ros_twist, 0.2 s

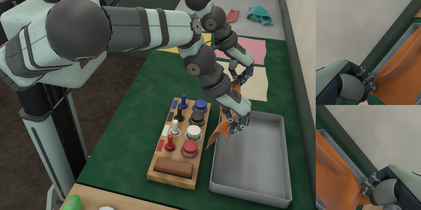R 566 -118 202, 0 -1 -100, 100 -1 0, 0, tips 13 41 101, 18 48 106, 3 47 105, -10 42 102. L 566 74 202, 1 0 -100, -100 -1 -1, 0, tips 16 -39 102, 18 -50 106, 2 -48 105, -10 -42 102. Base. Camera 526 -623 681, -22 72 -66, 96 29 -1

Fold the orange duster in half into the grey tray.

right_twist: {linear: {x: 0.001, y: -0.003, z: -0.063}, angular: {x: 0.00, y: 0.01, z: 0.04}}
right_gripper: {position: 0.000}
right_thumb: {thumb_x: 0.000, thumb_y: 0.000, thumb_z: 0.000}
right_index: {index_x: 0.000, index_y: 0.000, index_z: 0.000}
right_middle: {middle_x: 0.000, middle_y: 0.000, middle_z: 0.000}
right_ring: {ring_x: 0.000, ring_y: 0.000, ring_z: 0.000}
left_twist: {linear: {x: 0.001, y: -0.004, z: -0.064}, angular: {x: 0.00, y: 0.00, z: 0.00}}
left_gripper: {position: 0.000}
left_thumb: {thumb_x: 0.000, thumb_y: 0.000, thumb_z: 0.000}
left_index: {index_x: 0.000, index_y: 0.000, index_z: 0.000}
left_middle: {middle_x: 0.000, middle_y: 0.000, middle_z: 0.000}
left_ring: {ring_x: 0.000, ring_y: 0.000, ring_z: 0.000}
cmd_vel: {linear: {x: 0.000, y: 0.000}, angular: {z: 0.00}}
